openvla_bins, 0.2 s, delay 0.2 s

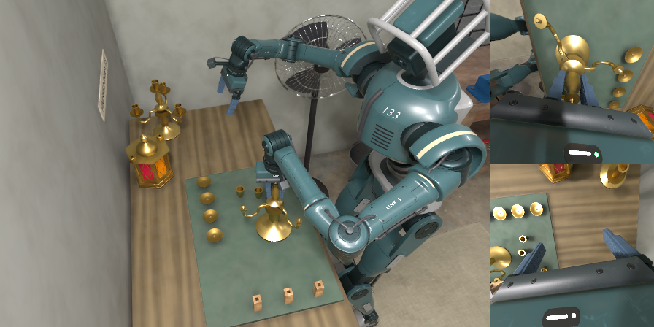R -70 -221 1335, -31 66 68, -31 -75 58, 110. L 90 90 1156, 4 69 72, -100 1 5, 28. Base. Camera 1081, -3 -70 -72

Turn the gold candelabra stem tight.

128 128 128 128 128 128 255 128 129 129 129 154 155 38 128 128 128
